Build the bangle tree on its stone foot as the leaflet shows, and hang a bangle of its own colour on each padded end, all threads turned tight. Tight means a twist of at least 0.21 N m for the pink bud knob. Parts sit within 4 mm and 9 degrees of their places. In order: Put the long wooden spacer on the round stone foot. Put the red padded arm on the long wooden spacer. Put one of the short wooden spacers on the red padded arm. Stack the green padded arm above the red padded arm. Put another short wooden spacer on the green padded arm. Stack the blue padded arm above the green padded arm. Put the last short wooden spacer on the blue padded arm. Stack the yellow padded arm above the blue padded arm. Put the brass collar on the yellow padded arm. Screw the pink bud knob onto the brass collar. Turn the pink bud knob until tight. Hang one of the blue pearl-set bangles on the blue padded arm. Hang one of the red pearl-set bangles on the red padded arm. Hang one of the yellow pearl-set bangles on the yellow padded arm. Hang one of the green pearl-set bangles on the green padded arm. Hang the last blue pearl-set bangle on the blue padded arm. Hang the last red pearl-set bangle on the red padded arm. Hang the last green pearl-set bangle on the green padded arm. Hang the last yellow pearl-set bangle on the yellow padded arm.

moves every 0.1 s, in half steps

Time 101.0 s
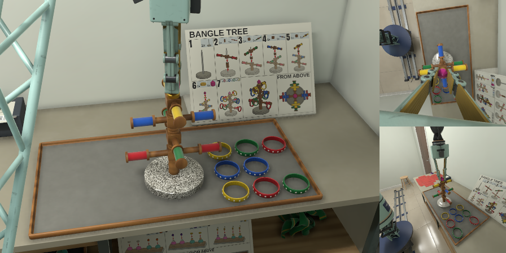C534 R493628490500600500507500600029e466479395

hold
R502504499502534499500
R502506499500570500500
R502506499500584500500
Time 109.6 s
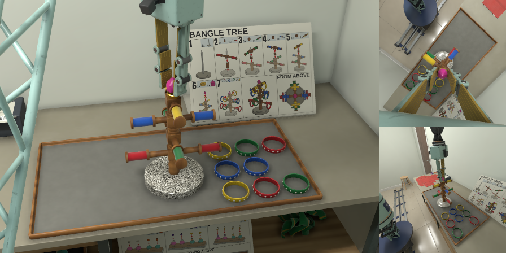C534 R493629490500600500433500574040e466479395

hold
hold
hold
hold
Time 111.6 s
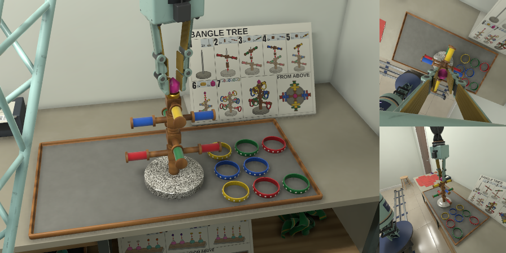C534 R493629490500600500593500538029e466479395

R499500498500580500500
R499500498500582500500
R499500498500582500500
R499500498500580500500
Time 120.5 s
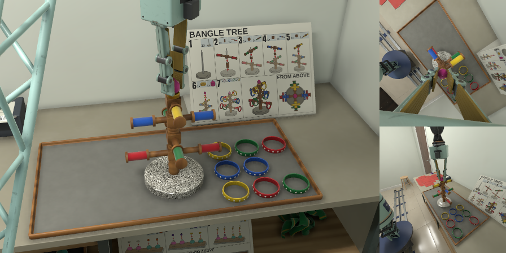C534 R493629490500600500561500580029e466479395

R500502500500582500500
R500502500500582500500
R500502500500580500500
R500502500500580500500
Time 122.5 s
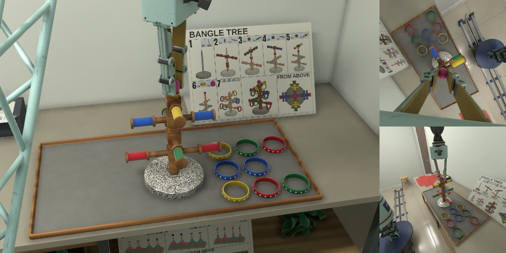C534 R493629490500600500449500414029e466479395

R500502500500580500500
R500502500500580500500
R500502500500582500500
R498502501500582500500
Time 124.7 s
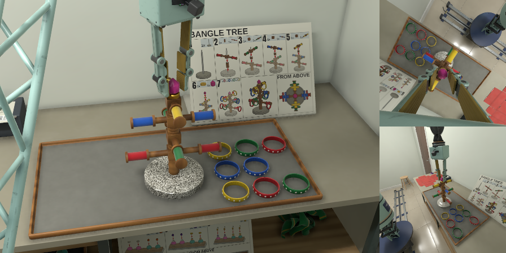C534 R493630490500600500423500436040e466479395

R500500500500418500500
R500500500500418500500
R500500500500418500500
R500500500500418500500
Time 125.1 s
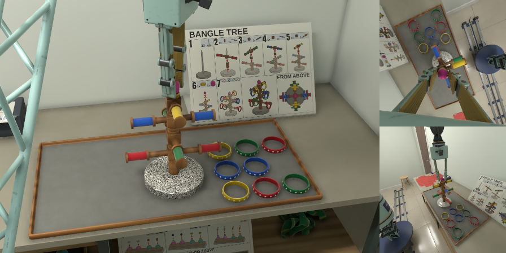C534 R493630490500600500474500404040e466479395

R500500500500418500500
R500500500500418500500
R500500500500418500500
R500500500500418500500
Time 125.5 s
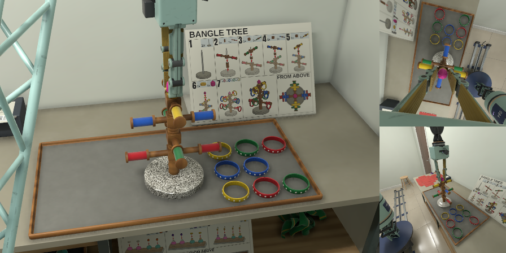C534 R493629490500600500534500406040e466479395

R500500500500418500500
R500500500500418500500
R500500500500418500500
R500500500500418500500
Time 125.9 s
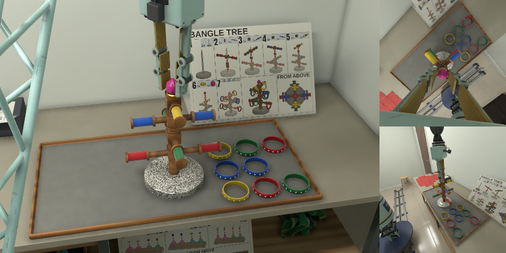C534 R493629490500600500582500443040e466479395

R500500500500418500500
R500500500500418500500
R500500500500418500500
R500502500500418500500
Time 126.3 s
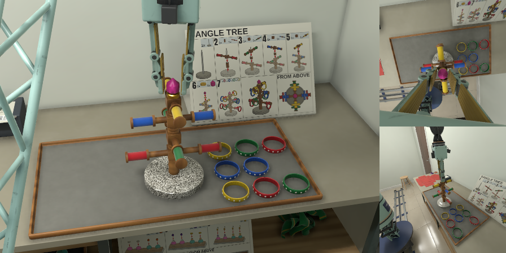C534 R493630490500600500600500501040e466479395

R500500500500418500500
R500500500500418500500
R500500500500418500500
R500500500500418500500
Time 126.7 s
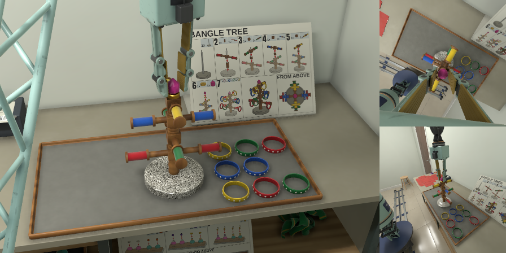C534 R493630490500600500581500558040e466479395

R500500500500418500500
R500500500502418499500
R500500500502418499500
R500500500499418498500
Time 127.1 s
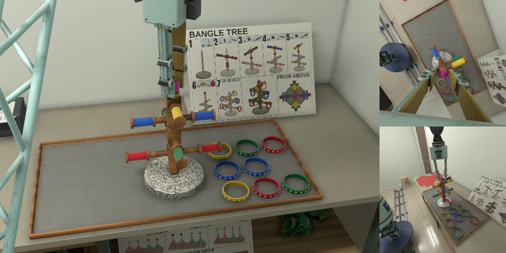C534 R493630490500600501540500592040e466479395

R500500500499418498500
R500500500500418500500
R500498500500418500500
R500500500500418500500
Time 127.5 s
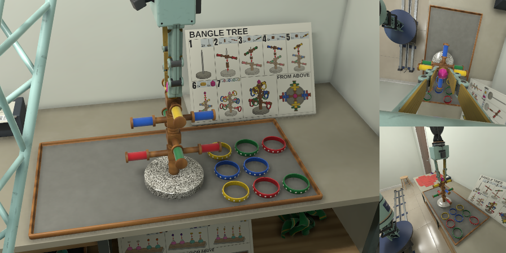C534 R493630490500600500472500596040e466479395

R500500500500418500500
R500500500500432500500
R500500500500454500500
R500500500500476500500
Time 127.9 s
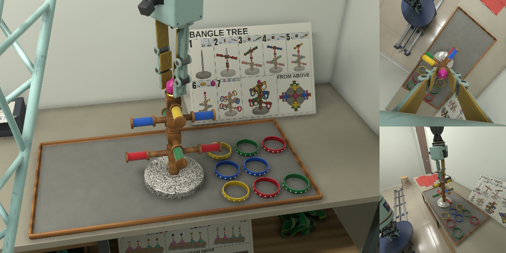C534 R493629490500600500434500575040e466479395

hold
hold
R500500500500500500480
R500500500500500500500
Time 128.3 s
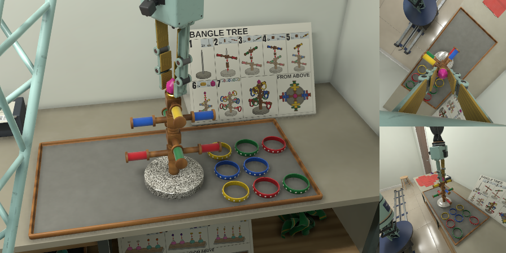C534 R493629490500600500432500574035e466479395

hold
hold
hold
R500500500500522500500
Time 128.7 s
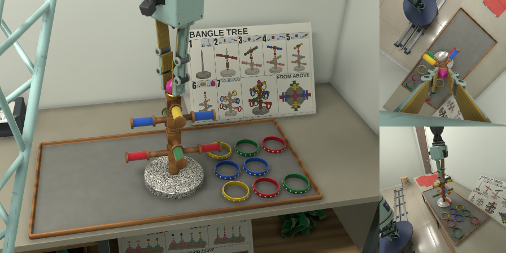C534 R493629490500600500434500575029e466479395

R500500500500554500500
R500500500500574500500
R500500500500580500500
R500500500500582500500
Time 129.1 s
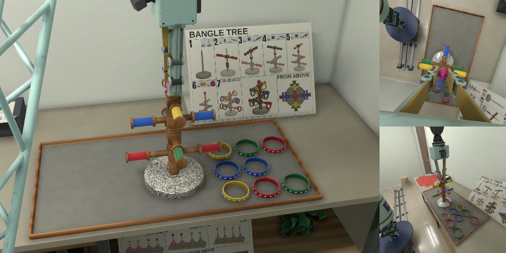C534 R493630490500600500482500598029e466479395

R500500500500582500500
R500500500500580500500
R500500500500580500500
R500500500500580500500
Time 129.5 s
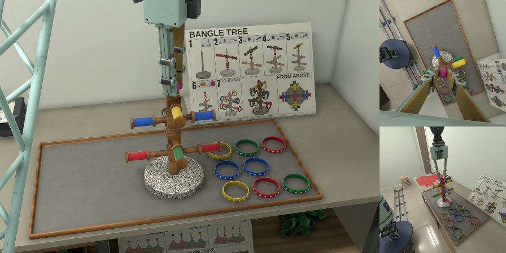C534 R493630490500600500534500594029e466479395

R500500500500582500500
R500500500500582500500
R500500500500580500500
R500500500500580500500
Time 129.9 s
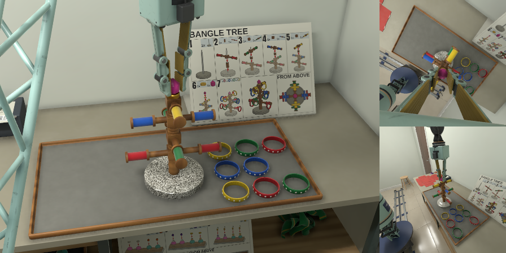C534 R493630490500600500586500552029e466479396

R500500500500582500500
R500500500500582500500
R500500500500580500500
R500500500500580500500
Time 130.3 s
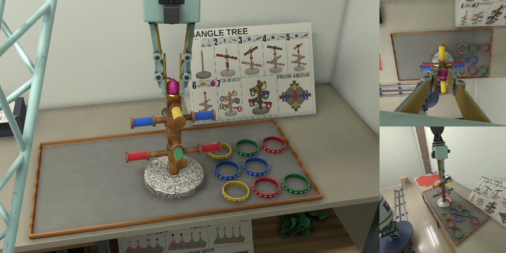C534 R493630490500600500600500494029e466479396

R500500500502580499500
R500500500502582499500
R500500500500582500500
R500500500500580500500
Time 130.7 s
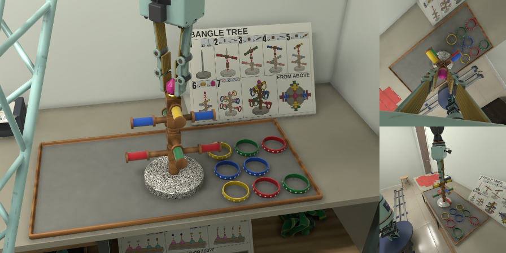C534 R493630490500600500578500438029e466479396

R500500500500580500500
R500500500500580500500
R500500500500580500500
R500500500500582500500
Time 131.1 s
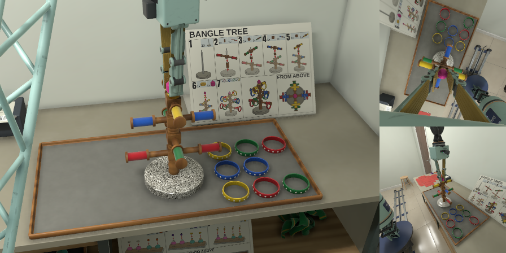C534 R493630490500600500530500404029e466479395

R500500500500582500500
R500500500500580500500
R500500500500580500500
R500500500500582500500
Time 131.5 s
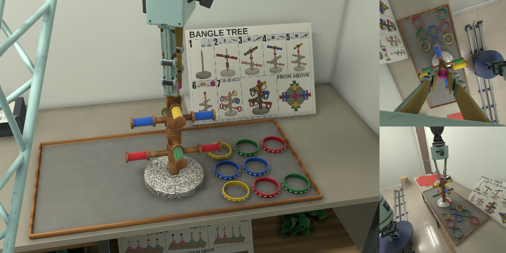C534 R493630490500600500470500405029e466479395

R500500500500582500500
R500500500500580500500
R500500500500580500500
R500500500500582500500
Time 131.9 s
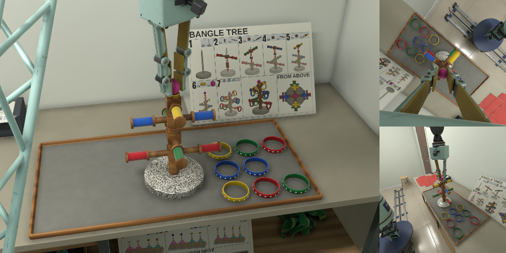C534 R493630490500600500426500433029e466479395

R500500500500582500500
R500500500500580500500
R500502500500580500500
R500500500500572500500
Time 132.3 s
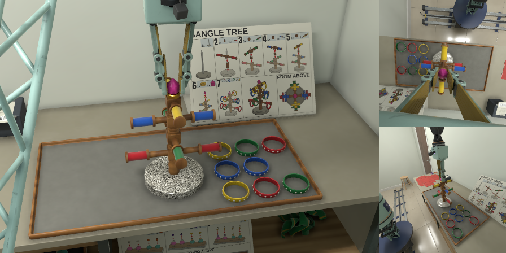C534 R493630490500600500400500494029e466479395

R500500500500542500500
hold
hold
R500500500500500500511
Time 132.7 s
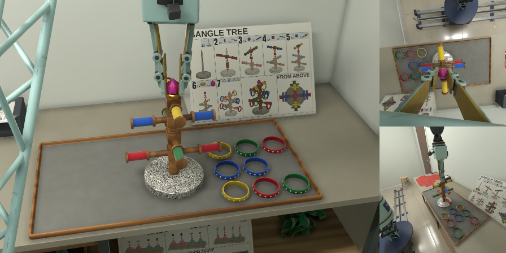C534 R493630490500600500400500505029e466479395

hold
hold
hold
R500500500500498500500
R500500500500474500500
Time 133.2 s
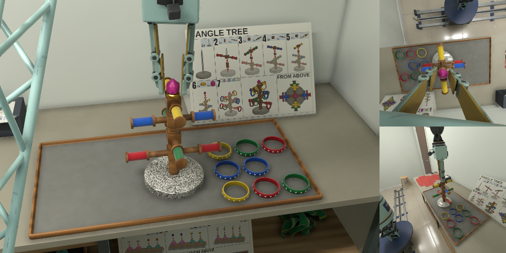C534 R493630490500600500400500505040e466479395

R500500500500442500500
R500500500500422500500
R500500500500418500500
R500500500500418500500
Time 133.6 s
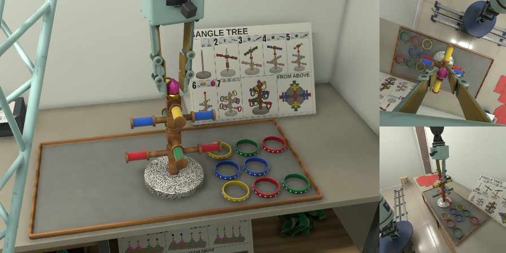C534 R493630490500600500410500456040e466479395

R500500500500418500500
R500500500500418500500
R500500500500418500500
R500500500500418500500
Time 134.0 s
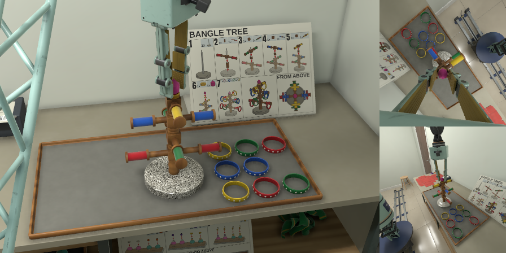C534 R493630490500600500452500412040e466479395

R500500500500418500500
R500500500500418500500
R500500500500418500500
R500500500500418500500
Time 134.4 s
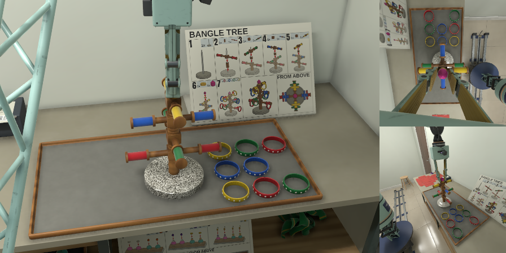C534 R493630490500600500504500400040e466479395

R500500500500418500500
R500500500500418500500
R500500500500418500500
R500500500499418498500
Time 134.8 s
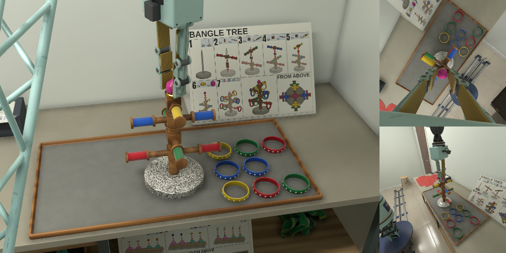C534 R493630490500600500567500425040e466479395

R500500500499418498500
R500500500500418500500
R500500500500418500500
R500500500500418500500
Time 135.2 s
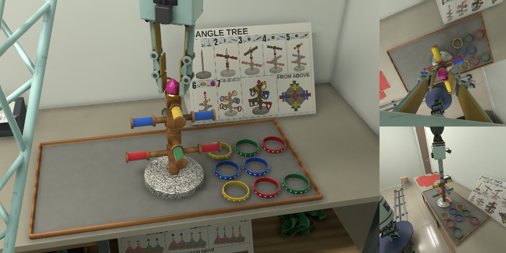C534 R493630490500600500597500477040e466479395

R500500500500418500500
R500500500500418500500
R500500500500418500500
R500500500500418500500
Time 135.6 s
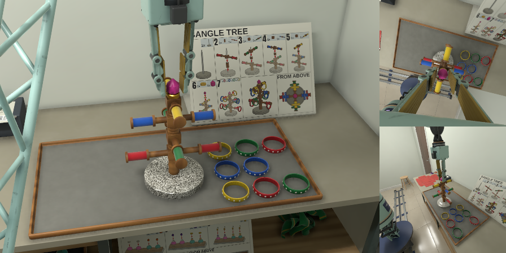C534 R493630490500600500595500530040e466479395

R500500500500418500500
R500500500500418500500
R500500500500418500500
R500500500500418500500
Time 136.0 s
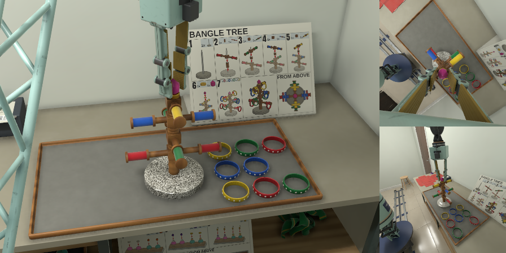C534 R493630490500600500554500584040e466479396

R500500500500418500500
R500500500500418500500
R500500500500418500500
R500500500500418500500
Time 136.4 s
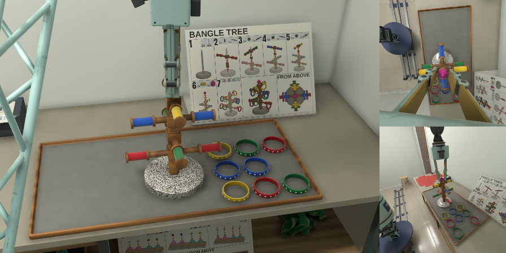C534 R493630490500600500495500600040e466479396

R500500500500418500500
R500500500500418500500
R500500500500432500500
R500500500500454500500
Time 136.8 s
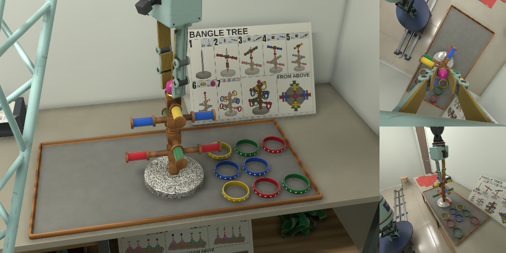C534 R493630490500600500442500581040e466479396

R500500500500476500500
hold
R500500500500498500500
R500500500500500500480
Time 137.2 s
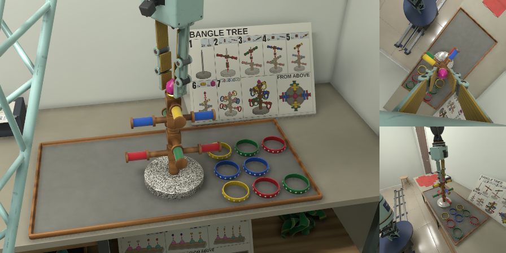C534 R493630490500600500433500574040e466479396

hold
hold
hold
hold
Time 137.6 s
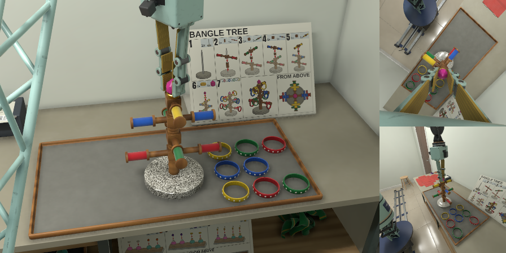C534 R493630490500600500433500574029e466479396

hold
hold
R500500500500522500500
R500500500500554500500
R500500500500576500500
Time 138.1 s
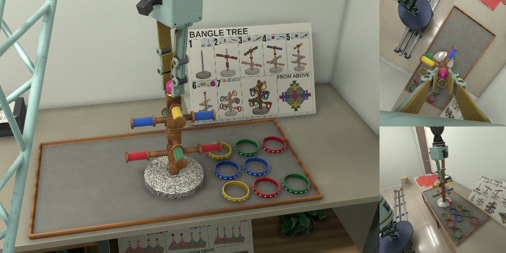C534 R493630490500600500448500585029e466479396

R500500500500582500500
R500500500500582500500
R500500500500582500500
R500500500500582500500
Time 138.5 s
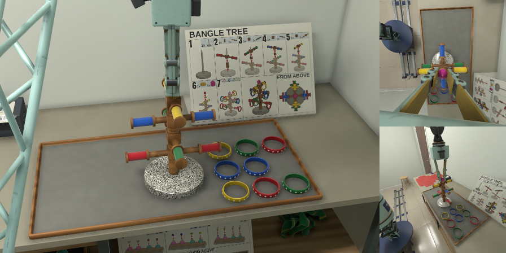C534 R493630490500600500506500600029e466480396

R500500500500582500500
R500500500500582500500
R500500500500582500500
R500500500500582500500
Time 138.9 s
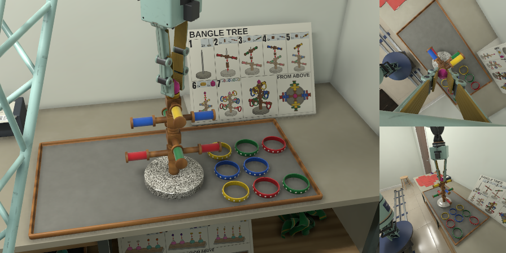C534 R493630490500600500563500578029e466480396

R500500500500582500500
R499500498500582500500
R499500498500584500500
R499500498500584500500
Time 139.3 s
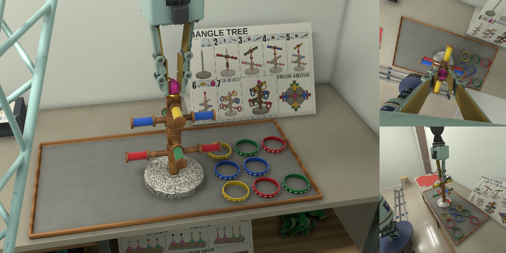C534 R493630490500600500596500527029e466479396

R499500498500582500500
R499500498500582500500
R499500498500582500500
R499500498500582500500
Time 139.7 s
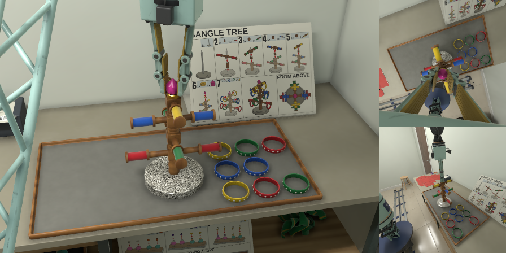C534 R493630490500600500597500474029e466479395

R499500498500582500500
R499500498500582500500
R499500498500582500500
R499500498500582500500
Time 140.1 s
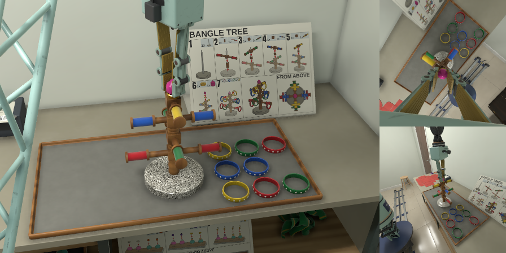C534 R493630490500600500564500423029e466479395

R497500499500584500500
R497500499500584500500
R498500501500582500500
R500500500500582500500
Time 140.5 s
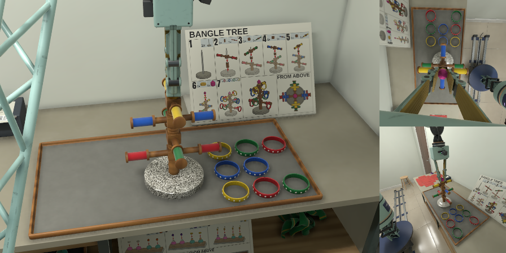C534 R493630490500600500500500400029e466479396

R500500500500582500500
R498500501500582500500
R498500501500584500500
R498500501501584502500
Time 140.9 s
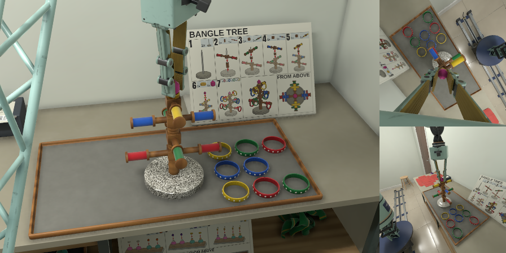C534 R493630490501600500450500414029e466479396

R498500501501584502500
R500500500500578500500
R498500501500548500500
hold
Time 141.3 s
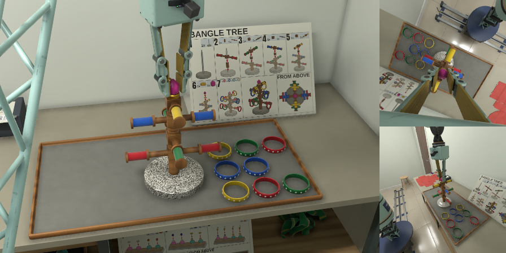C534 R493630490501600500411500454029e466479396

hold
R500500500501504502515
hold
hold
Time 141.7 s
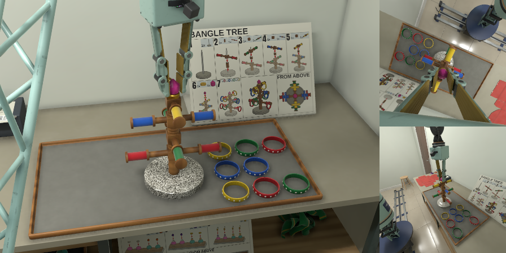C534 R493630490500600500410500455031e466479396

hold
hold
hold
R500498500
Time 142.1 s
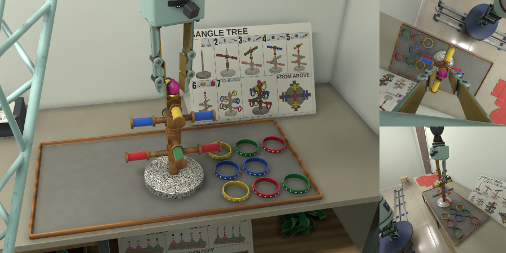C534 R493630490500600500410500456044e466479396

R500488500
R500474500
R505456496500498500500
R513448489501496502500
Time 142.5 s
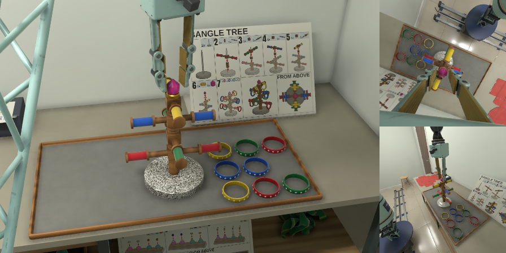C534 R493625490500600500410500456044e466478393

R528462479504492505500
R545486472505486509500
R565518469509480512500
R581542470510478515538
